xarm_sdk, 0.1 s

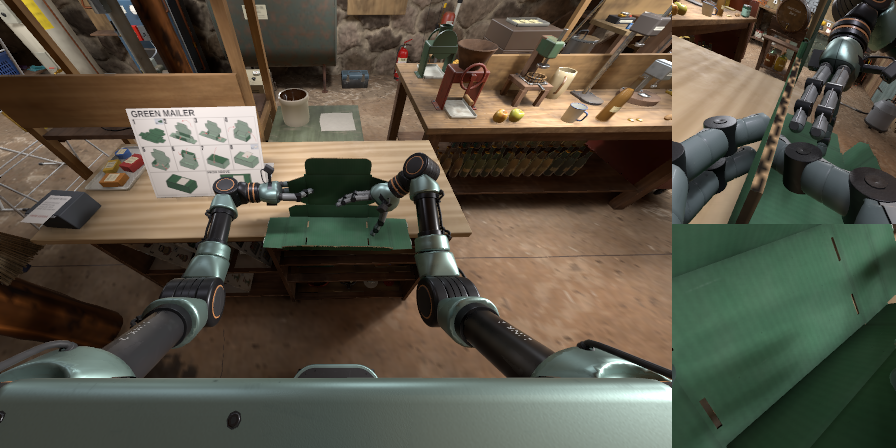R 568 -68 930, -4 64 -77, 37 72 58, 126, tips 0 -75 145, 12 74 147, -12 73 146. L 615 79 995, 13 -99 -11, -94 -16 31, 0, tips 0 -5 139, 12 -15 144, -12 -23 145. Base. Head 0 53. Camera 124 1 1485, 60 0 -80, 0 -100 0
right.set_servo_cartesian([567.8, -68.3, 929.8, 143.0, -15.6, 164.2])
right.set_gripper_position(850)
right.move_thumb(0.0, -75.2, 145.4)
right.move_index(11.5, 73.5, 146.8)
right.move_middle(-11.5, 73.3, 146.3)
left.set_servo_cartesian([615.3, 79.4, 994.7, 109.6, -70.8, -11.0])
left.set_gripper_position(0)
left.move_thumb(0.0, -5.0, 139.2)
left.move_index(11.5, -15.0, 144.1)
left.move_middle(-11.5, -22.8, 145.4)
base.move(0.0, 0.0, 0.0)
head.move(0.0, 53.1)

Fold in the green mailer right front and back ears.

right.set_servo_cartesian([564.6, -84.7, 933.1, 144.0, -22.8, 157.4])
right.move_thumb(0.0, -74.4, 145.5)
right.move_index(11.5, 73.7, 146.8)
right.move_middle(-11.5, 73.8, 146.2)
left.set_servo_cartesian([613.2, 78.9, 979.5, 110.3, -68.8, -11.8])
left.move_thumb(0.0, -22.8, 126.4)
left.move_index(11.5, 2.6, 136.7)
left.move_middle(-11.5, -1.6, 137.8)
base.move(0.0, 0.1, 0.0)
